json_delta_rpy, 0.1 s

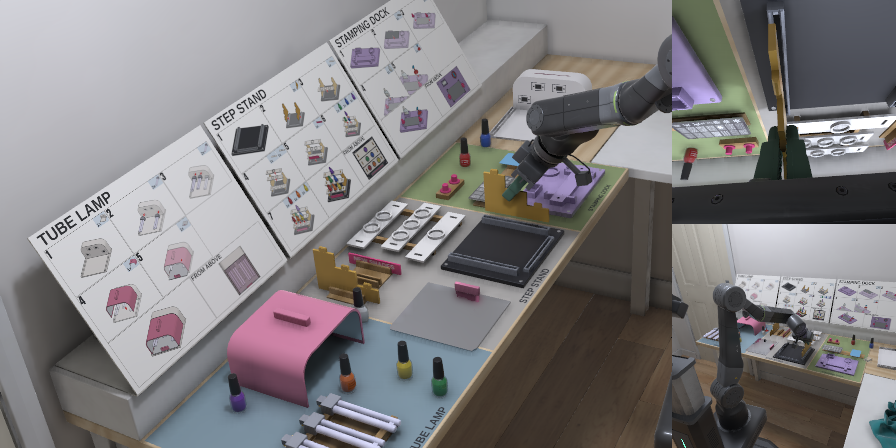R 526 -254 91, 60 -7 -80, 11 99 0, 4. Base. Camera -8 1401 1063, 43 -75 -50, -89 -43 -12

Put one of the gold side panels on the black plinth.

{"arm": {"position": {"x": 0.4, "y": 0.7, "z": -1.8}, "grip": 0.00}}
